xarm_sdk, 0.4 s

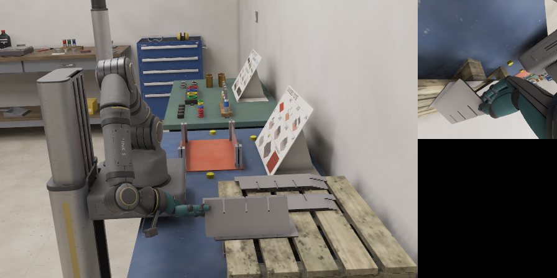R 235 -293 940, 100 -1 -1, 1 81 -59, 0, tips 13 34 104, 20 45 105, 7 44 105. Base. Camera 220 -1253 1444, 3 95 -32, 100 -4 -3
arm.set_servo_cartesian([235.3, -293.3, 940.2, -90.6, 53.8, -91.3])
arm.set_gripper_position(0)
arm.move_thumb(13.0, 34.0, 104.0)
arm.move_index(19.6, 44.7, 104.9)
arm.move_middle(6.7, 44.3, 105.1)
base.move(0.0, 0.0, 0.0)

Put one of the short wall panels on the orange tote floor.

arm.set_servo_cartesian([235.0, -323.3, 951.3, -88.0, 81.4, -88.8])
arm.move_thumb(13.9, 49.2, 97.9)
arm.move_index(18.5, 38.5, 102.7)
arm.move_middle(4.8, 35.8, 100.4)
base.move(0.1, 0.0, 0.0)
